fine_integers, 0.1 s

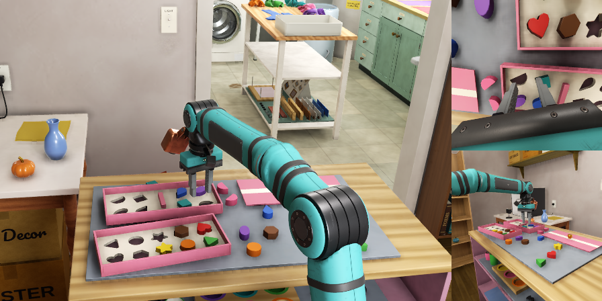R 765 322 82, 0 0 -100, -50 87 0, 38. Base. Camera -560 338 852, 90 -5 -44, -4 -100 4
76533,32223,8214,-8059,30363,-61,3795,0,0,0

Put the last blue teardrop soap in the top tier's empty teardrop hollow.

75892,25946,8476,-7403,30541,-67,3795,-18,-4,1
